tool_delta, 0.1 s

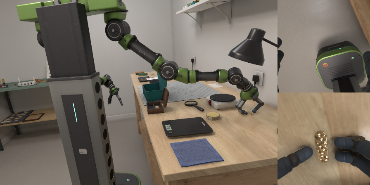R 566 463 982, 7 100 -1, -100 7 5, 30, tips 0 -24 129, 12 23 130, -12 23 130. L -274 566 1684, 1 100 1, 84 0 -54, 126, tips 0 75 145, 12 -74 147, -12 -74 147. Base. Camera 1323, -3 28 96, 99 10 0

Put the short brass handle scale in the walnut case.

R500500504500500500501t500500500i500500500m500500500 L500501500 B500500500
